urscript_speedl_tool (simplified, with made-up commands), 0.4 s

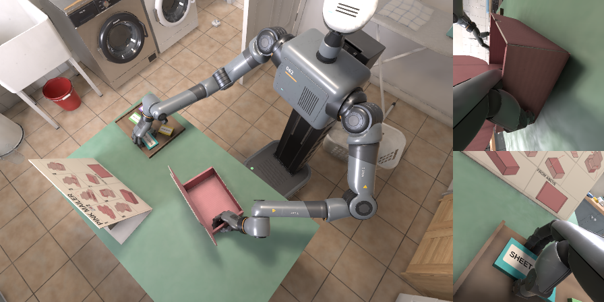R -408 1100 581, 1 100 -1, -75 0 -66, 59, tips 17 8 124, 27 82 125, 6 85 124, -16 81 121. L -28 1097 146, -50 77 -39, 56 -6 -82, 4, tips 13 -41 122, 25 -61 124, 6 -61 124, -14 -61 121. Base. Camera 1124, -1 91 42, 100 1 0

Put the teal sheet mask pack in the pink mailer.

right: speedl(in_tool([0.000, 0.000, 0.000, 0.00, 0.00, 0.00]), a=5)
right: rq_move(151)
right: set_thumb([0.001, 0.037, -0.002])
right: set_index([-0.001, -0.022, -0.002])
right: set_middle([0.000, -0.013, -0.001])
right: set_ring([0.000, -0.003, 0.001])
left: speedl(in_tool([0.000, 0.000, 0.000, 0.00, 0.00, 0.00]), a=5)
left: rq_move(255)
left: set_thumb([0.000, 0.000, 0.000])
left: set_index([0.000, 0.000, 0.000])
left: set_middle([0.000, 0.000, 0.000])
left: set_ring([0.000, 0.000, 0.000])
set_base([0.000, 0.000, 0.000])
